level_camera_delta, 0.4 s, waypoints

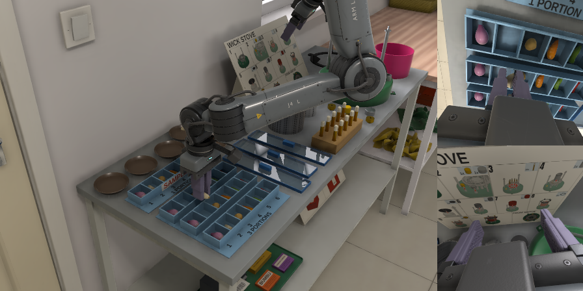R 253 484 1504, -34 87 35, 53 -12 84, 94. L -43 673 854, 0 100 1, 59 0 81, 14. Base. Camera 739, 0 53 84, 100 0 0

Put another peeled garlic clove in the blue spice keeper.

R500500500 L503511480500500500499 B500500500
